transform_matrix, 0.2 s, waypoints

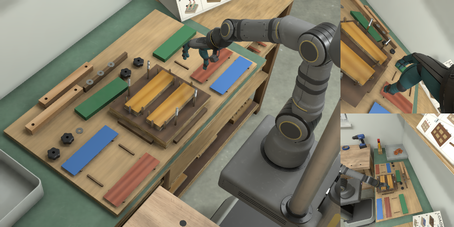R 448 -69 156, 0 -1 -100, 100 -1 0, 62, tips 13 2 104, 18 77 105, 4 77 105. Base. Camera -124 963 1326, 34 -53 -78, -80 -59 6
matrix: 0.011 1.000 0.003 0.448 1.000 -0.011 -0.007 -0.069 -0.007 0.003 -1.000 0.156; gripper: 0.062; thumb: 0.013 0.002 0.104; index: 0.018 0.077 0.105; middle: 0.004 0.077 0.105
base: 0.000 0.000 0.000

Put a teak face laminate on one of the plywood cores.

matrix: 0.008 1.000 0.006 0.453 1.000 -0.008 -0.010 -0.129 -0.010 0.006 -1.000 0.125; index: 0.018 0.078 0.105; middle: 0.003 0.077 0.105
